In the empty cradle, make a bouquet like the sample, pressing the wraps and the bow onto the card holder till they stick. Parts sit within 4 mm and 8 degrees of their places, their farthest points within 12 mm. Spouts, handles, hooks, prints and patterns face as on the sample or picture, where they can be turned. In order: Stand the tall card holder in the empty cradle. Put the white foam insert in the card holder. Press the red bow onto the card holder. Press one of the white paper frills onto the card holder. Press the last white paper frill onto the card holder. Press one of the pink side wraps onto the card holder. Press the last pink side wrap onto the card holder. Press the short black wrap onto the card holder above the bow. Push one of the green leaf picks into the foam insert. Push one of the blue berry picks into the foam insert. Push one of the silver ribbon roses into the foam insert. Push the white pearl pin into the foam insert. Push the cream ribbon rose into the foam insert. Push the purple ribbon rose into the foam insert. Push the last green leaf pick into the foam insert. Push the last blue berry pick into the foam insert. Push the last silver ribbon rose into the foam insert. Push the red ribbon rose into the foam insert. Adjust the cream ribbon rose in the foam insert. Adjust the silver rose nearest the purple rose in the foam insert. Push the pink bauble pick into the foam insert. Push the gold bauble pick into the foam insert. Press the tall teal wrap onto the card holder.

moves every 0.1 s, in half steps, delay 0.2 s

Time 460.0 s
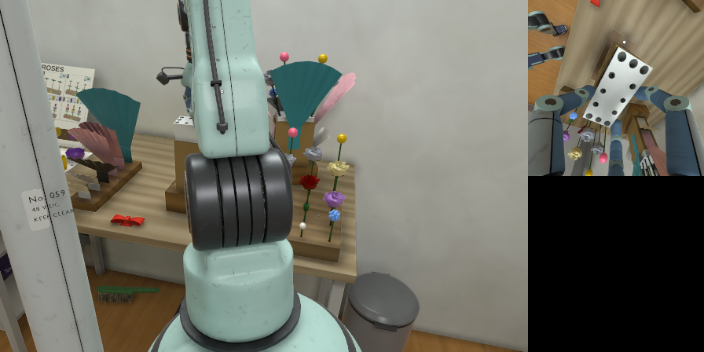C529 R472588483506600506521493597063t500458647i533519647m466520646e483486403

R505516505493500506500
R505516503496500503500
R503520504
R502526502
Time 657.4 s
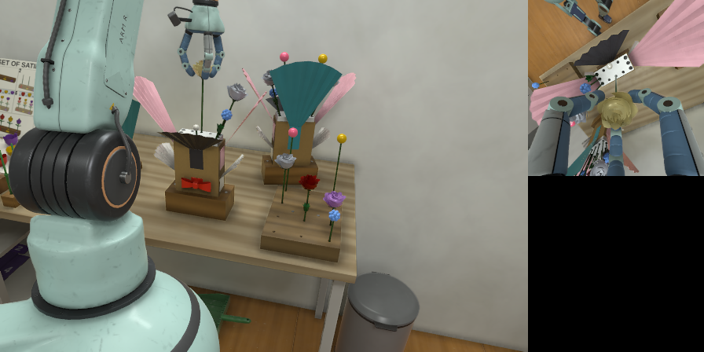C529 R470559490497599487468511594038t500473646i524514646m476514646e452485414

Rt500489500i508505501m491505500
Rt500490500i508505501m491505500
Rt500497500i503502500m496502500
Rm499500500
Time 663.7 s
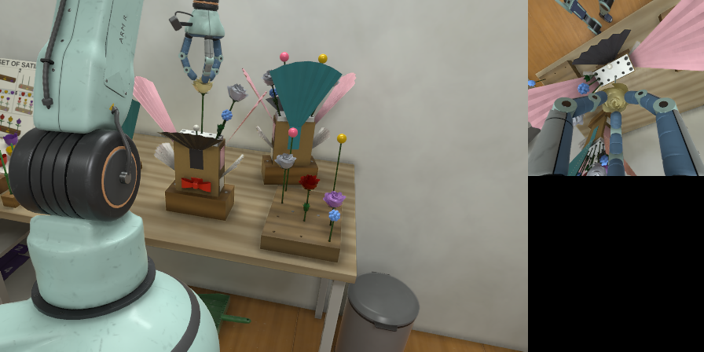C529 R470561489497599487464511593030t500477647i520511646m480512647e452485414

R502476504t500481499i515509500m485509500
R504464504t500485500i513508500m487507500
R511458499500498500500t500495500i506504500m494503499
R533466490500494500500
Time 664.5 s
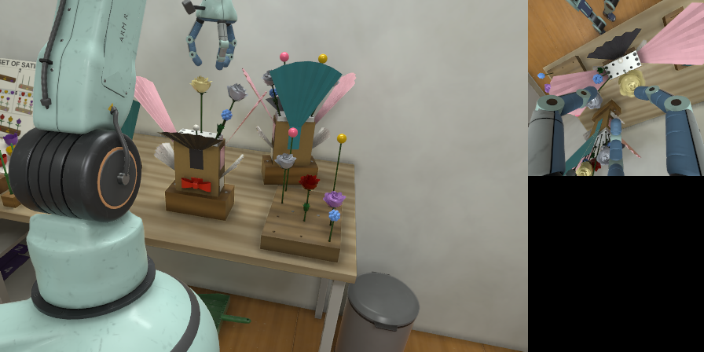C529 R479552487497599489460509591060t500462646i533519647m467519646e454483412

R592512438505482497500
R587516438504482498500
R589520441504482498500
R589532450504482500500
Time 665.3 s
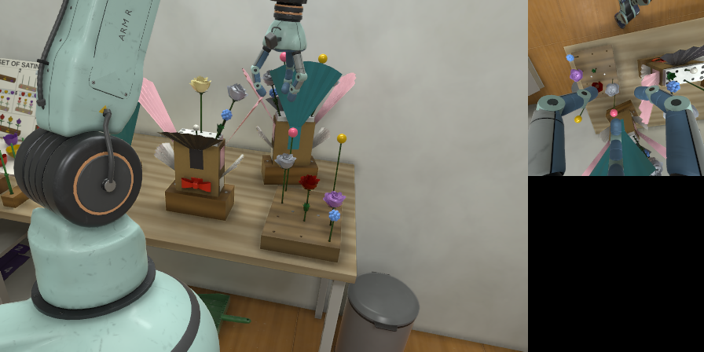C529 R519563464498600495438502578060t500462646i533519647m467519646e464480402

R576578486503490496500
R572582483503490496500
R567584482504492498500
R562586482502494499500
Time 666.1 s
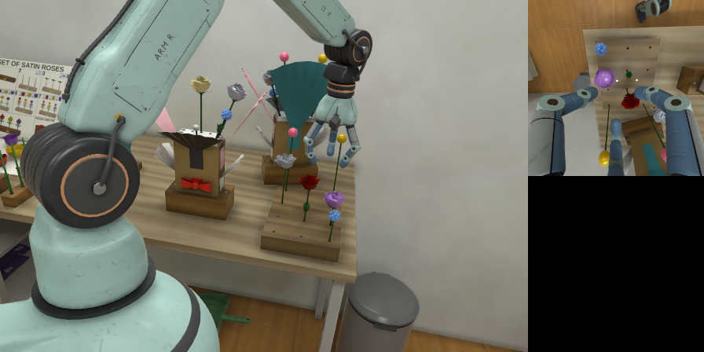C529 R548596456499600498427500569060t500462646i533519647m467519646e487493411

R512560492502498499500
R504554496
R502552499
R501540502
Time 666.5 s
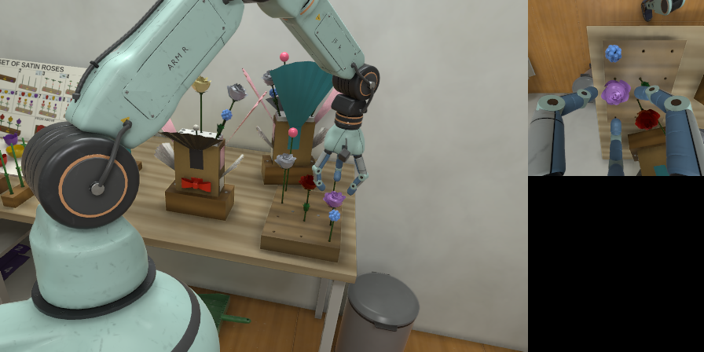C529 R555614453499600499426500567060t500462646i533519647m467519646e495500413

R500528500
R498512501
hold
R500500500
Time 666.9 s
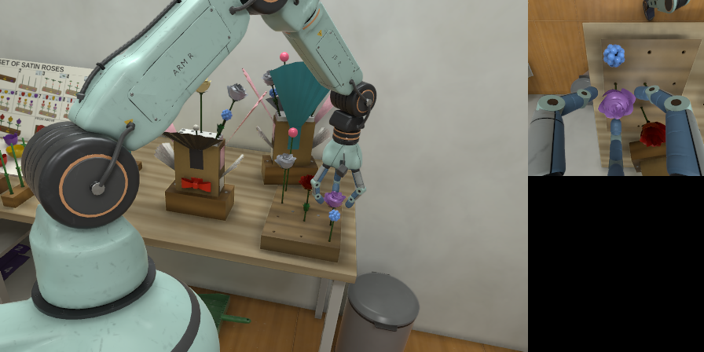C529 R555621453500600499426500567060t500462646i533519647m467519646e498505416

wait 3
Rt500511500i490494500m510494500
hold
Rt500512500i490494500m510494500
Rt500500499i499499499m501500499
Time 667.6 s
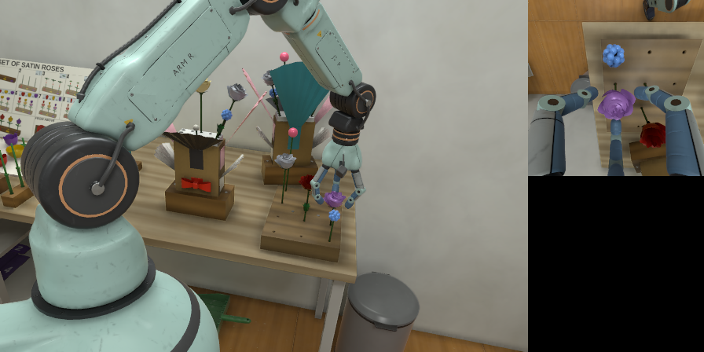C529 R555622453500600499426500567059t500462646i533519647m467519646e498505416

hold
hold
hold
Rt500501500m501499500
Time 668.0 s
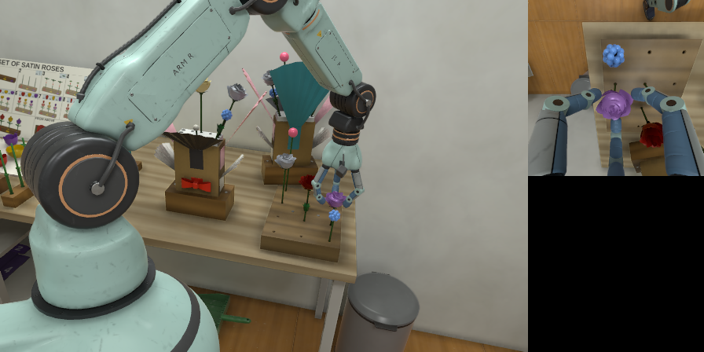C529 R555622453500600499426500567050t500467646i529517647m471517646e498505416

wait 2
R500488500
R500472500
R500456500
R497444499
R487436502
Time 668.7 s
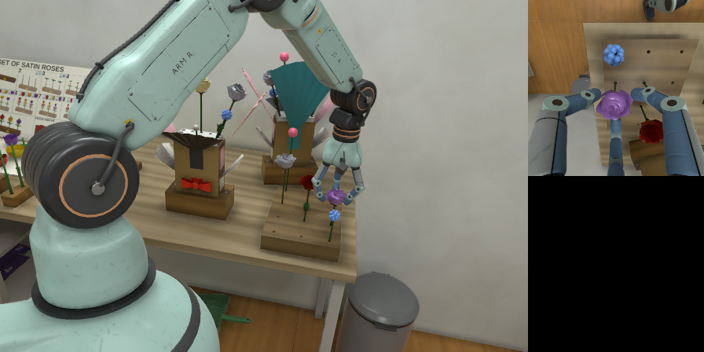C529 R555619453500600499426500567050t500467646i529517647m471516647e497503415

R475434504
R455426505501500502500
R437420505
R430420504501500502500
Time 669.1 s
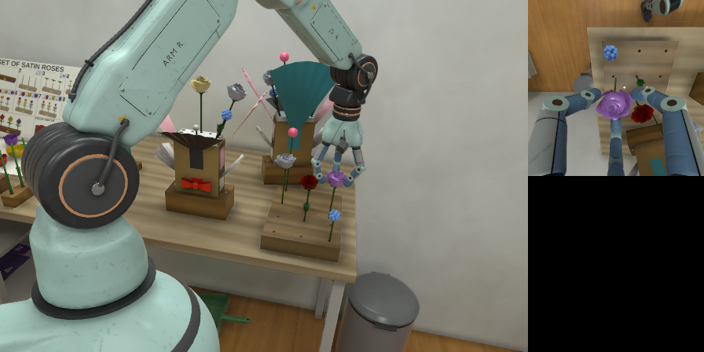C529 R552606453500600499426500567050t500467646i529517647m471516647e492496412

R425422502502500504500
R422426501
R420428500
R417432500502500504500i499500500
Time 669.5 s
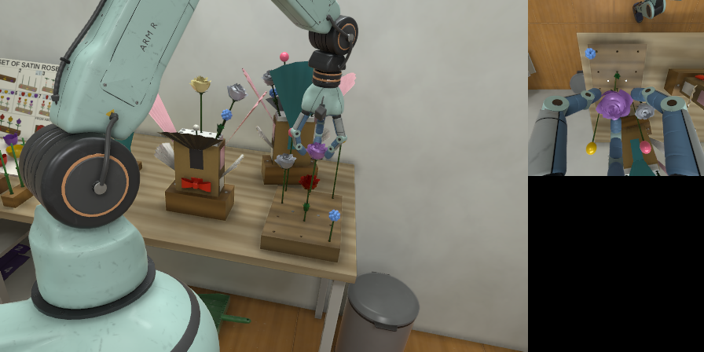C529 R537588454499600501426499567050t500467646i529516647m471516647e478485405

R415434501
R414436499
R411438498499498503500
R410438499
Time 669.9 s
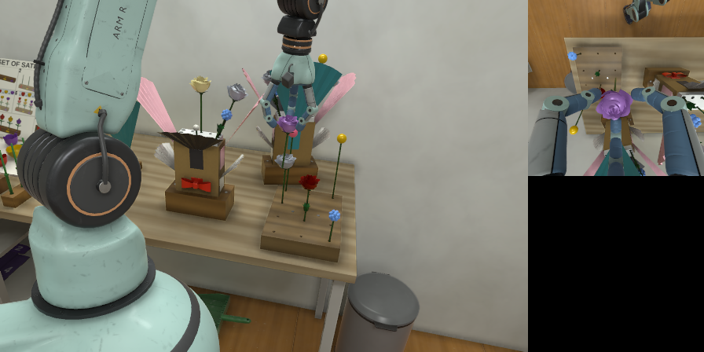C529 R519573454498600502426497567050t500467646i529517647m471516647e463477396

R410440499
R409442497499500503500
R410442499
R415448501500500504500
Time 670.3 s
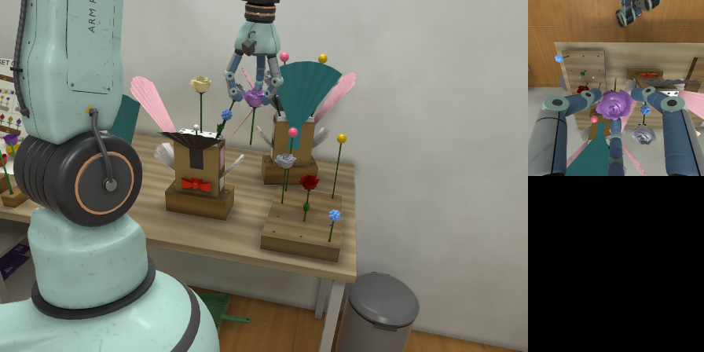C529 R500559454498600502425497566050t500467646i529517647m471516647e450472386

R421458504
R437472512503498505500
R454486524505498506500
R477510539507500510500
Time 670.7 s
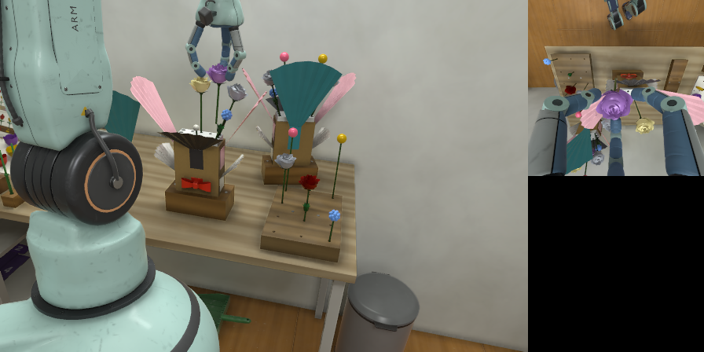C529 R481548453497600502425496566050t500467646i529517647m471516647e443470376

R495532552508500512500
R514552558509500509500
R527564558511502508500
R528562546508502507500i499499500
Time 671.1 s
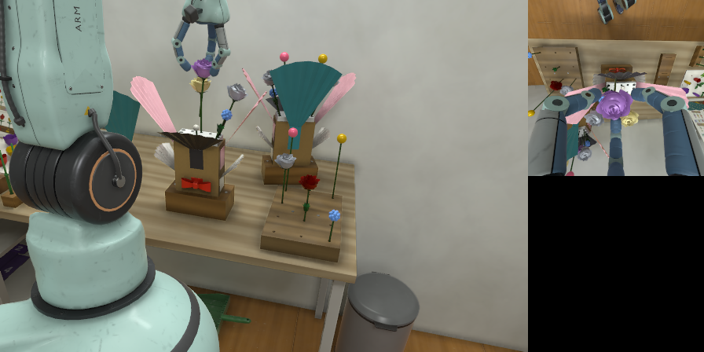C529 R474548460492599506425490566050t500467646i529517647m471516647e445471380

R523552531506502504500
R514538518
R506526508
R502514504
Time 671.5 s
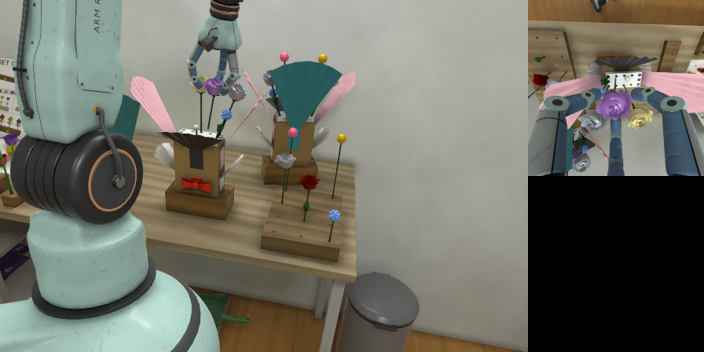C529 R479561471486598511427482565050t500467646i529517647m471516647e450474390

R501508502503500501500
hold
hold
hold
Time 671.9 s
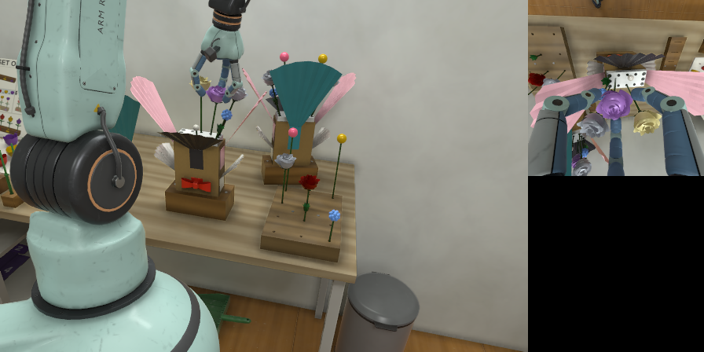C529 R480566473486598513427481565050t500467646i529517647m471516647e451474392

hold
hold
R491502496502500499500
R484504490503500501500
R487506493503500501500
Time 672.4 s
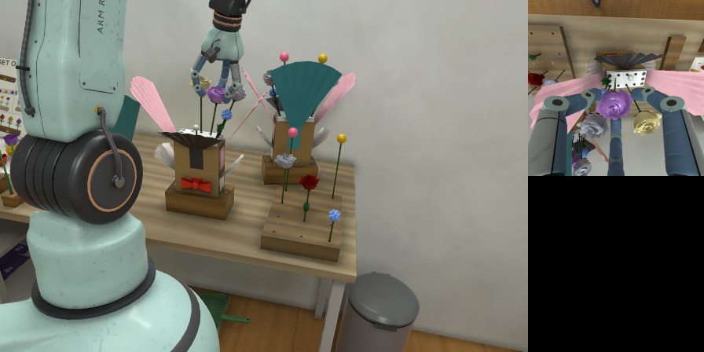C529 R480566473486598514427480565050t500467646i529517647m471516647e451474392

R495508498
R498510501
R499510503
R498512501
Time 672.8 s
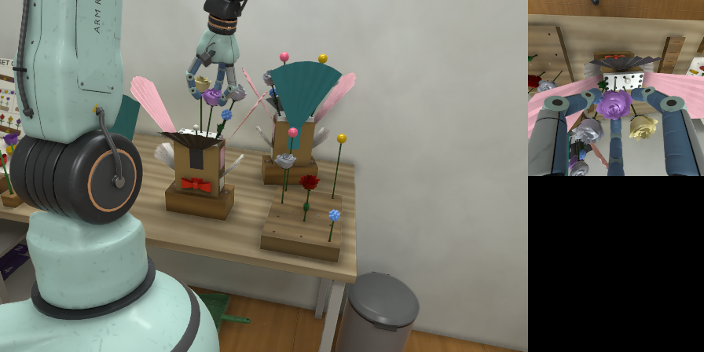C529 R478568472486598515427479565050t500467646i529517647m471516647e450474390

R498512501
R498508501
Rt500501500i498499500
Rm501500500
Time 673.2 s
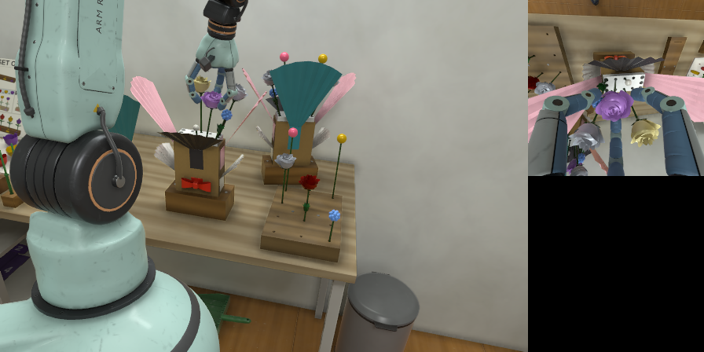C529 R477570472485598515427479565049t500468646i528516647m472516647e450474391

Rt500504500i496497500m504498500
Rt500496500i505503500m496503500
Rt500493500i507504499m495503500
Rt500492500i508504499m494503500
Rt500497500i503502500m497501500
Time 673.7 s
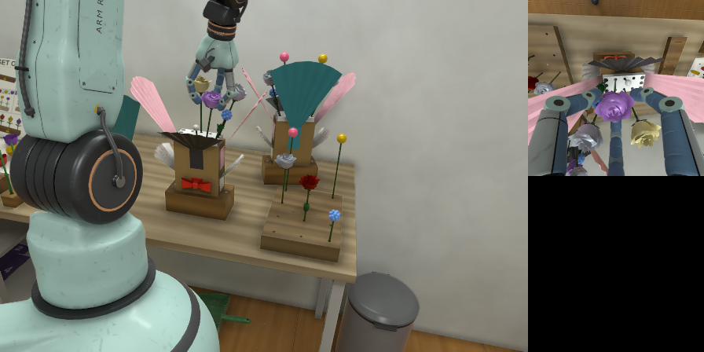C529 R477570472485598515427479565050t500467647i529517647m471517647e450474392

hold
Ri499499500
R500498500
R502494499
R502488499
R503482496
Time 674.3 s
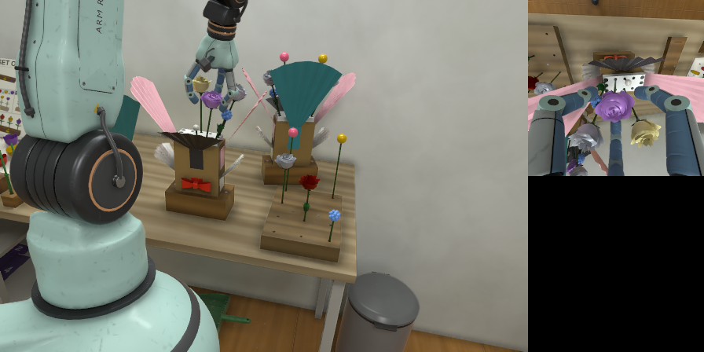C529 R477570472485598515427479565060t500462647i533519647m467519647e450474391

R503480496
R503482496
R502486499
R500492500
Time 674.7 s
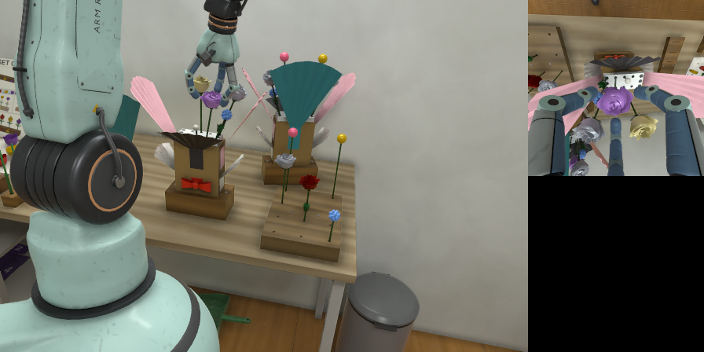C529 R478567471486598515427479565059t500462647i533519646m467519647e450473390

hold
hold
Rt500506500i495497500m505497500
Rt500512500i490494500m511494500
Rt500512500i490494500m511494500
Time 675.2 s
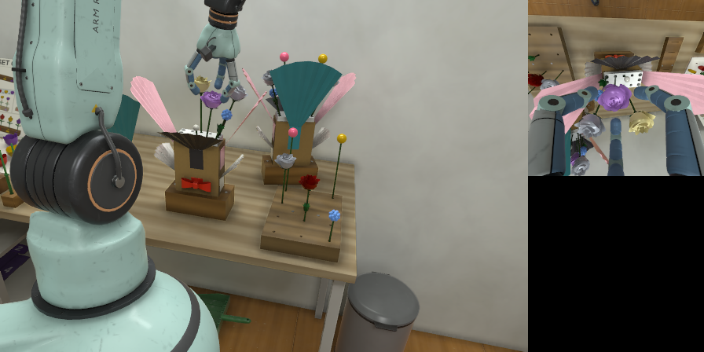C529 R478565471485598515427479565059t500462647i533519646m467519647e450473389

Rt500502500i498499500m502499500
Rt500505499i494497498m506497498
Rt500504500i496498500m504498500
Rt500504499i496498499m504498499
